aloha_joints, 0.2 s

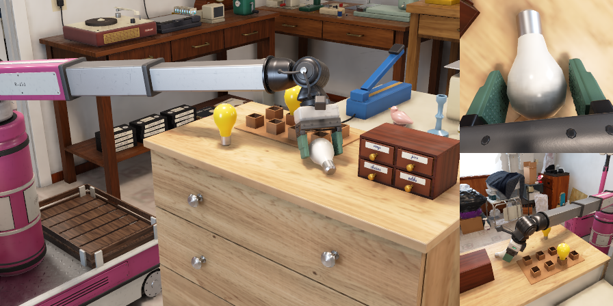R joints 73 97 257 309 -24 -78 -126, 211 -1126 30, -29 -41 -87, -82 58 0, 68. Camera -872 -1907 574, 66 65 -38, 70 -72 -3
[1.271, 1.690, 0.257, 0.309, -0.417, -1.369, -2.206, 0.72]

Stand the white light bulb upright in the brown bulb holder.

[1.272, 1.686, 0.258, 0.311, -0.418, -1.372, -2.205, 0.68]
